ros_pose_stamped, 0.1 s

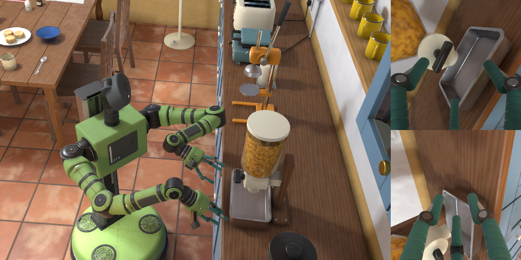R 684 58 151, 60 52 -60, -7 -72 -69, 41. L 530 194 175, 86 39 -32, 24 -87 -42, 84. Camera 1272 -708 1501, -51 52 -69, 67 74 6
right_pose: {position: {x: 0.6838, y: 0.0584, z: 0.1513}, orientation: {x: -0.884, y: 0.147, z: -0.282, w: 0.344}}
right_gripper: {position: 0.0405}
left_pose: {position: {x: 0.5297, y: 0.1944, z: 0.1749}, orientation: {x: -0.812, y: 0.014, z: -0.527, w: 0.250}}
left_gripper: {position: 0.0843}

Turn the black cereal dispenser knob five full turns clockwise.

right_pose: {position: {x: 0.6835, y: 0.0582, z: 0.1516}, orientation: {x: -0.883, y: 0.147, z: -0.282, w: 0.344}}
left_pose: {position: {x: 0.5403, y: 0.1923, z: 0.1764}, orientation: {x: -0.771, y: -0.048, z: -0.557, w: 0.305}}
